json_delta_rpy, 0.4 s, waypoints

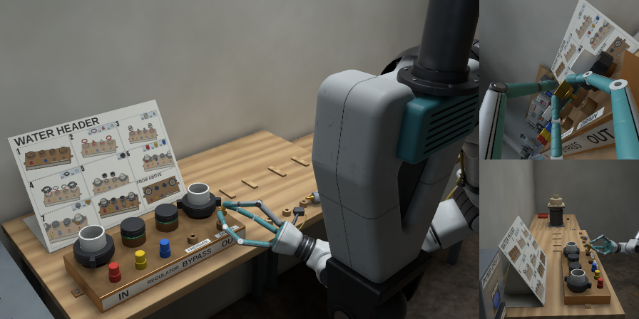R 512 -132 108, 82 48 31, 28 13 -95, 22, tips 0 -12 196, 21 7 198, -19 4 198. Base. Camera -284 510 787, 67 -58 -47, -65 -76 1

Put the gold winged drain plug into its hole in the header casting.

{"arm": {"position": {"x": 0.1, "y": -0.2, "z": 0.5}, "grip": 0.04, "thumb": {"thumb_x": 0.0, "thumb_y": -0.6, "thumb_z": 0.2}, "index": {"index_x": -15.5, "index_y": -3.0, "index_z": -4.1}, "middle": {"middle_x": 14.8, "middle_y": -1.9, "middle_z": -4.0}}, "base": {"forward": -0.1, "left": -0.1, "turn_left": 0.0}}
